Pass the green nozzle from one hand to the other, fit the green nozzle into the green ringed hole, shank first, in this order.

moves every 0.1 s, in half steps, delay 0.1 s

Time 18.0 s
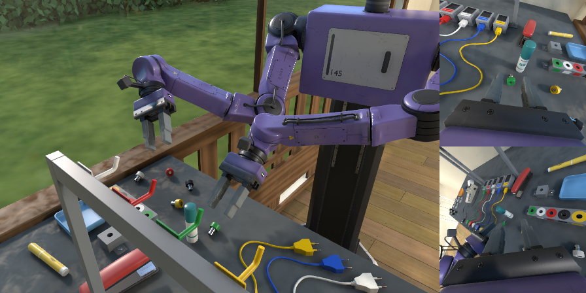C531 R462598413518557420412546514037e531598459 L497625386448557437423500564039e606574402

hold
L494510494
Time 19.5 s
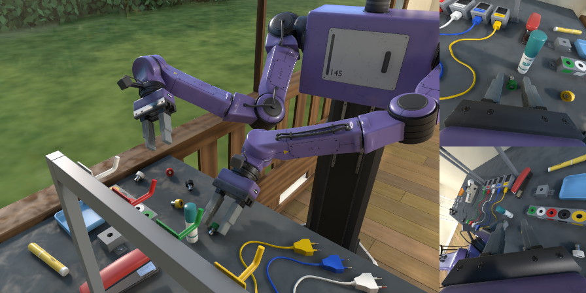C531 R462598413518557420412546514037e530598459 L494633381448557437423500564039e603578408

L500500500
hold
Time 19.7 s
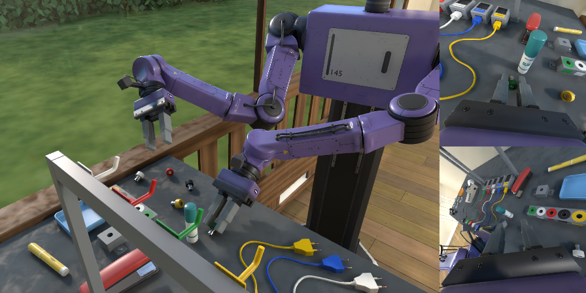C531 R462598413518557420412546514037e530598459 L494633381448557437423500564021e603578409

L504500502
L516500513499504502493
L530500528499508502504
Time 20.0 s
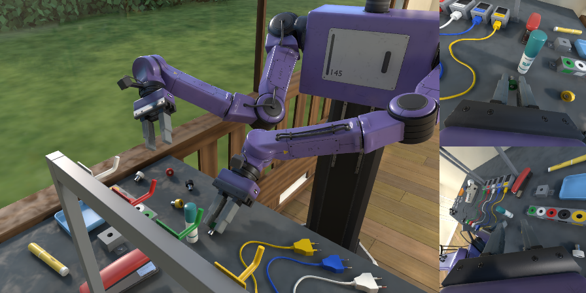C531 R462598413518557420412546514037e530598459 L494633381448557437423500564021e603578409

L550500546500514500500
L563500557500518500500e561500442
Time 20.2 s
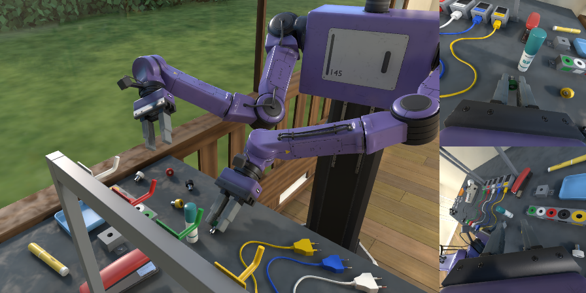C531 R462598413518557420412546514037e530598459 L495633383447557437424500565021e605578406

L567500561501520498500
L563500559500518500500
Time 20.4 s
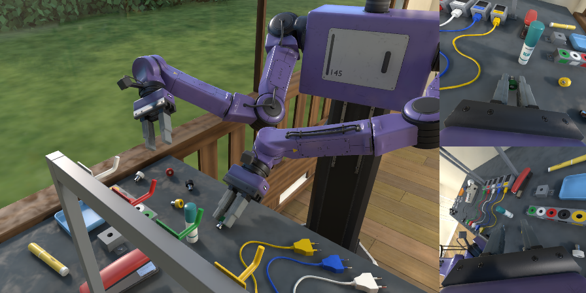C531 R462598413518557420412546514037e530598459 L500633387444557440427500568021e609578401

L555500550500516500500
L545502543500512500500
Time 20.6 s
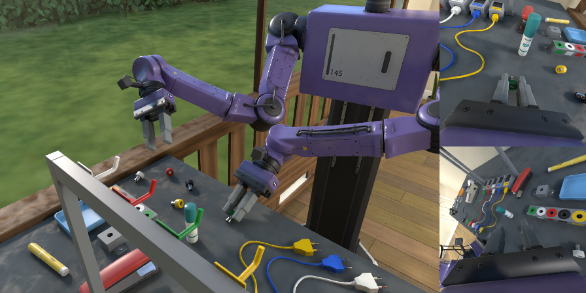C531 R462598413518557420412546513037e530598459 L506633392441557443431500572021e614578397

L533500532501510498500
L524500522501506498519
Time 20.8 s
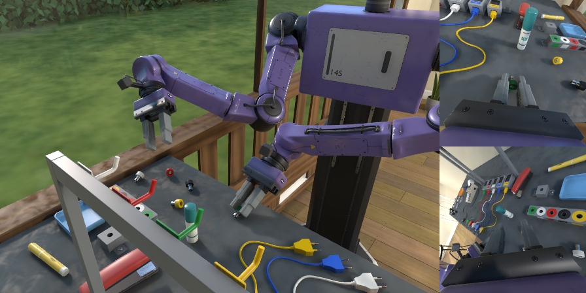C531 R462598413518557420412546513037e530598459 L510633396438557446434500575021e618578394

L514500512
L508500507500502500500
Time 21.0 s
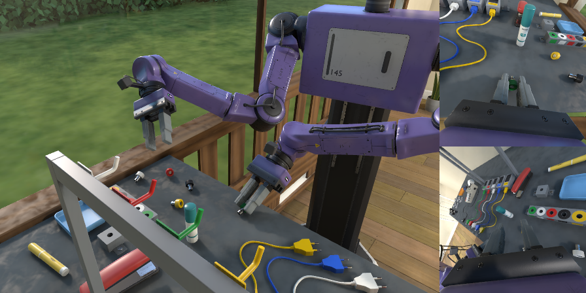C531 R462598413518557420412546514037e530598459 L512633398437557447436500576029e619577393

hold
L500498500
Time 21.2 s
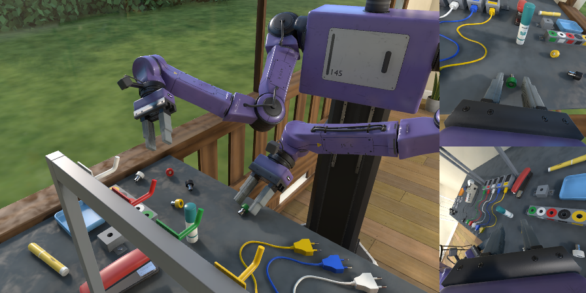C531 R462598413518557420412546514037e530598459 L513633399437557447436500577040e620577393

L500480500
L500464500503500499500
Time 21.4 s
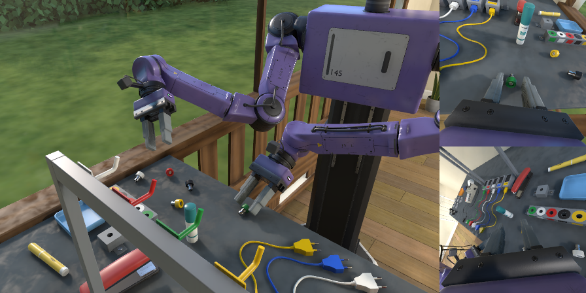C531 R462598413518557420412546514037e531598459 L513633399437557448436500577040e620577393

L500458500510498490500
L499468497518496480500
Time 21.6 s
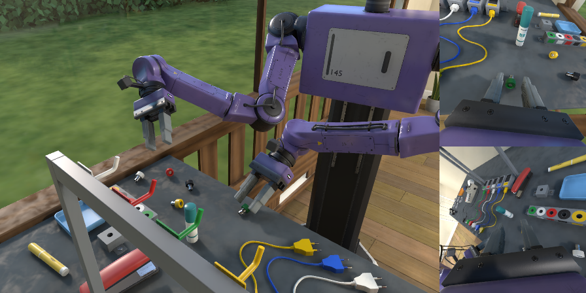C531 R462598413518557420412546514037e531598459 L513631399437557448436500577040e620576392

L497478496527494471500
L496488495532492467490
